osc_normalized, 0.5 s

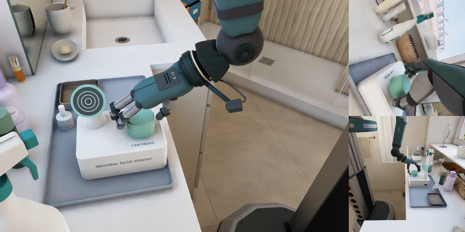R 518 -15 960, 33 -30 -90, 91 37 21, 71, tips 15 4 124, 24 90 125, 6 90 125. Base. Camera 498 416 1344, -8 -75 -66, -100 7 4

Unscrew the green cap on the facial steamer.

[-0.110, -0.083, 0.172, 0.006, 0.221, -0.039, -0.48, 0.000, 0.000, 0.000, 0.000, 0.000, 0.000, 0.000, 0.000, 0.000, 0.000, 0.000, 0.000]
